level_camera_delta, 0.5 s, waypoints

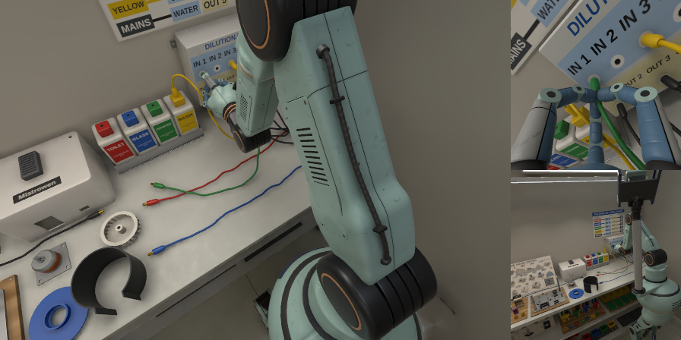R -137 478 605, -51 7 86, 33 94 12, 3, tips 0 -6 134, 9 6 134, -9 6 134. Base. Head -32 58. Camera 695, 0 85 53, 100 0 0

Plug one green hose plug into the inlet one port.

R497500505500500500497t500509493i486492490m514492489 B500500500
